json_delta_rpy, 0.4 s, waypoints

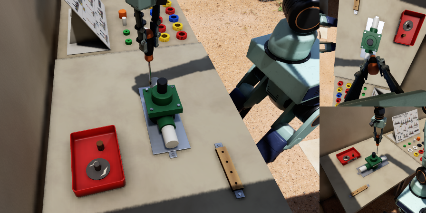R 489 -95 272, -2 -1 -100, 95 31 -2, 28. Base. Camera 726 516 717, -27 -62 -74, -92 40 1

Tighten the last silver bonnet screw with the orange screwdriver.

{"arm": {"position": {"x": 14.6, "y": 7.2, "z": -1.1}, "rotation": {"roll": 0.5, "pitch": -0.3, "yaw": 31.2}, "grip": 0.00}, "base": {"forward": -0.1, "left": 0.1, "turn_left": 0.0}}
